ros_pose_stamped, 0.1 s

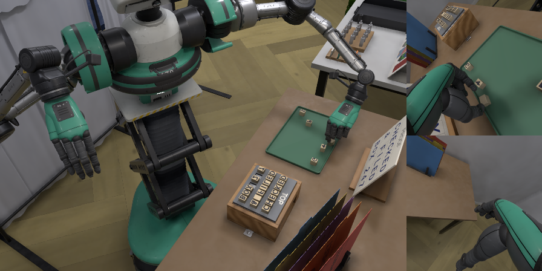R 352 -301 366, 0 0 -100, 100 0 0, 96, tips 15 -12 123, 21 106 124, 4 106 125, -13 107 122, -28 104 102. L 387 474 50, 1 0 -100, -27 96 0, 17, tips 15 -25 125, 15 -69 125, 6 -44 74, -10 -40 66, -21 -39 60. Base. Camera 983 -316 954, -64 31 -70, 48 88 -5
right_pose: {position: {x: 0.3518, y: -0.3015, z: 0.3655}, orientation: {x: 0.708, y: 0.706, z: 0.001, w: 0.002}}
right_gripper: {position: 0.0960}
right_thumb: {thumb_x: 0.0150, thumb_y: -0.0121, thumb_z: 0.1231}
right_index: {index_x: 0.0211, index_y: 0.1057, index_z: 0.1242}
right_middle: {middle_x: 0.0040, middle_y: 0.1063, middle_z: 0.1253}
right_ring: {ring_x: -0.0125, ring_y: 0.1067, ring_z: 0.1216}
right_little: {little_x: -0.0281, little_y: 0.1044, little_z: 0.1022}
left_pose: {position: {x: 0.3871, y: 0.4744, z: 0.0497}, orientation: {x: -0.137, y: 0.991, z: -0.001, w: 0.007}}
left_gripper: {position: 0.0167}
left_thumb: {thumb_x: 0.0150, thumb_y: -0.0247, thumb_z: 0.1245}
left_index: {index_x: 0.0149, index_y: -0.0693, index_z: 0.1252}
left_middle: {middle_x: 0.0064, middle_y: -0.0436, middle_z: 0.0741}
left_ring: {ring_x: -0.0098, ring_y: -0.0402, ring_z: 0.0660}
left_little: {little_x: -0.0214, little_y: -0.0388, little_z: 0.0598}
base: {forward: 0.0000, left: 0.0000, turn_left: 0.000}

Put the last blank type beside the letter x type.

right_pose: {position: {x: 0.3518, y: -0.3015, z: 0.3657}, orientation: {x: 0.708, y: 0.706, z: 0.001, w: 0.002}}
right_thumb: {thumb_x: 0.0149, thumb_y: -0.0120, thumb_z: 0.1231}
right_index: {index_x: 0.0211, index_y: 0.1056, index_z: 0.1243}
right_middle: {middle_x: 0.0039, middle_y: 0.1063, middle_z: 0.1253}
right_ring: {ring_x: -0.0126, ring_y: 0.1067, ring_z: 0.1216}
left_pose: {position: {x: 0.3880, y: 0.4764, z: 0.0423}, orientation: {x: -0.120, y: 0.993, z: 0.000, w: 0.001}}
left_gripper: {position: 0.0169}
left_thumb: {thumb_x: 0.0151, thumb_y: -0.0247, thumb_z: 0.1245}
left_index: {index_x: 0.0148, index_y: -0.0690, index_z: 0.1251}
left_middle: {middle_x: 0.0063, middle_y: -0.0435, middle_z: 0.0742}
left_ring: {ring_x: -0.0098, ring_y: -0.0403, ring_z: 0.0653}
left_little: {little_x: -0.0212, little_y: -0.0388, little_z: 0.0598}
